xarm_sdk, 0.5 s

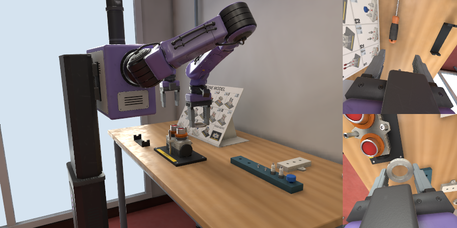R 336 -110 154, 1 -1 -100, 100 -2 1, 58. L 385 258 181, 1 0 -100, -100 2 -1, 66. Base. Camera -248 -1070 416, 42 89 -19, 90 -44 -4
right.set_servo_cartesian([335.6, -110.0, 154.4, 179.6, 0.8, 89.1])
right.set_gripper_position(525)
left.set_servo_cartesian([384.6, 257.8, 180.6, -179.7, 0.0, -91.0])
left.set_gripper_position(595)
base.move(0.0, 0.0, 0.0)

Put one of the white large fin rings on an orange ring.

right.set_servo_cartesian([283.4, 11.1, 156.8, 180.0, 0.0, 89.1])
right.set_gripper_position(438)
left.set_servo_cartesian([384.3, 257.9, 180.4, -179.6, -0.1, -91.0])
base.move(-0.1, 0.0, 0.0)
